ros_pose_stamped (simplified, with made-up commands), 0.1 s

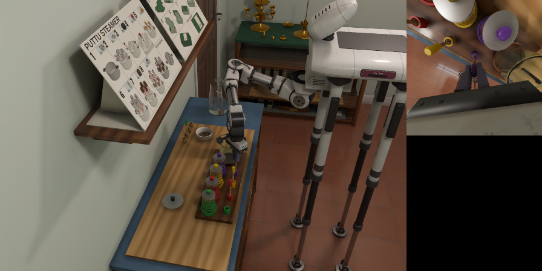R 520 285 920, -1 -1 -100, 70 -71 0, 13. Base. Camera 353 1681 2113, 18 -78 -60, -98 -21 -2
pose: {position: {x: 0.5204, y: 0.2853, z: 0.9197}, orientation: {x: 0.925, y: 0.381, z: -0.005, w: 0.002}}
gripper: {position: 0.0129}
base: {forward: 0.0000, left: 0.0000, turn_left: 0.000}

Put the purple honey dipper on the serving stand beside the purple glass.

pose: {position: {x: 0.5206, y: 0.2854, z: 0.9177}, orientation: {x: 0.925, y: 0.380, z: -0.006, w: 0.002}}
gripper: {position: 0.0339}
base: {forward: 0.0001, left: 0.0002, turn_left: 0.000}
